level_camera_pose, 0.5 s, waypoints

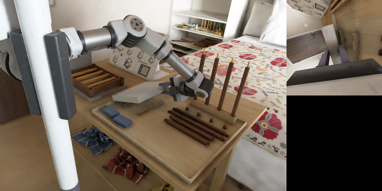R 117 467 910, -65 37 66, 26 93 -27, 30. Base. Camera 571, 2 49 87, 100 -5 0
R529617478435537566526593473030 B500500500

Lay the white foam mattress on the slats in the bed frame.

R508591492473571565524570433019
